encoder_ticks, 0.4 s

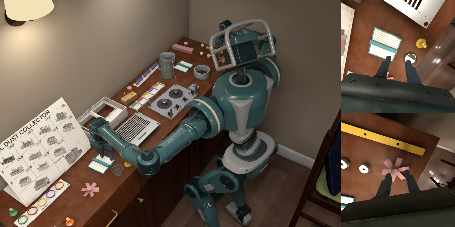R joints 76 62 -77 65 -96 88 -128, 513 -497 40, 0 0 -100, -75 -66 -1, 35. L joints 80 97 -81 98 92 -89 -63, 334 551 91, 0 -1 -100, -90 -43 1, 39. Torso joints 376. Base. Camera -644 1026 1359, 53 -48 -70, -69 -72 -4
2916,2748,1170,2785,956,3045,587,35,2961,3148,1131,3158,3094,1030,1327,39,376,0,0,2048

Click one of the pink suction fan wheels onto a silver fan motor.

2916,2748,1170,2785,956,3045,587,35,2937,3159,1144,2956,3098,1036,1120,39,376,0,0,2048
